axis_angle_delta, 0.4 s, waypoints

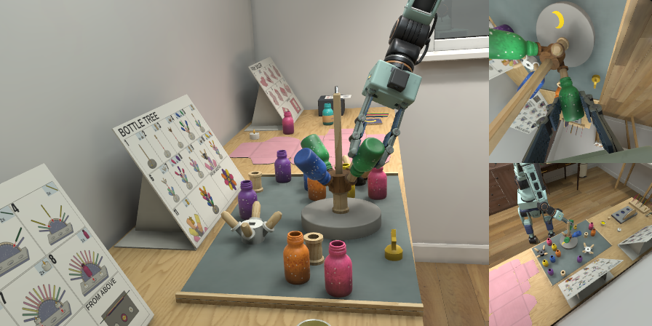R 393 309 186, 8 67 -74, -81 -39 -44, 43. Base. Camera 58 1218 458, 55 -79 -28, -83 -55 -8

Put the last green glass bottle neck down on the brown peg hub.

position: 1.3 -0.6 -1.6; rotation: -0.18 -0.36 -0.91 0.1; gripper: 3.3
